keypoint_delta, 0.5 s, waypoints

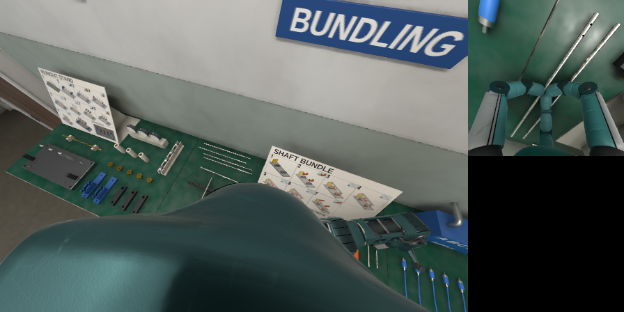R 591 743 11, 0 100 0, -94 0 35, 3, tips 0 -12 137, 8 4 137, -7 4 137. Base. Camera 1524, 0 88 47, 100 0 0

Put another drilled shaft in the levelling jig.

R479459477495501499506501501t500506497i495497496m505497496 B500500500
